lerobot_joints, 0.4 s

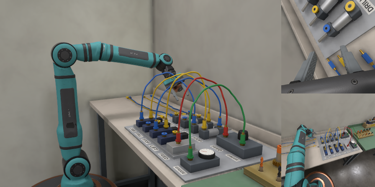R joints -21 -6 108 -39 68 -53, 646 88 125, 42 -46 -79, -89 -4 -45, 50. Camera 444 -1340 453, -2 98 -21, 100 1 -2
{"j1.pos": -21.1, "j2.pos": -6.3, "j3.pos": 108.2, "j4.pos": -38.5, "j5.pos": 67.5, "j6.pos": -53.1, "grip.pos": 46}

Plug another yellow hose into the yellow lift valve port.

{"j1.pos": -24.1, "j2.pos": -1.5, "j3.pos": 105.2, "j4.pos": -29.4, "j5.pos": 70.4, "j6.pos": -95.1, "grip.pos": 46}
